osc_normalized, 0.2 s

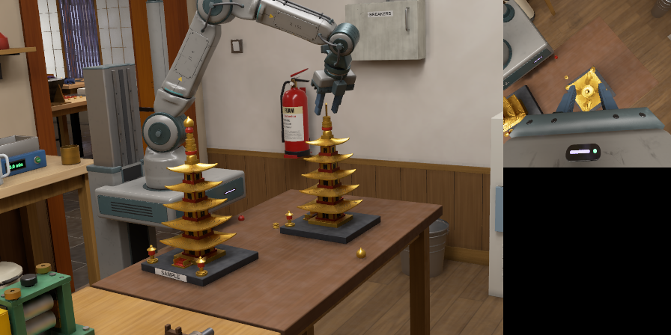R 450 240 352, -41 27 -87, 55 84 0, 43. Base. Camera 1373 -1442 631, -56 80 -22, 82 57 -6

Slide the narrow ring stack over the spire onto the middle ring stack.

[-0.054, -0.037, 0.159, 0.000, 0.000, 0.000, 0.23, 0.000, 0.000, 0.000]
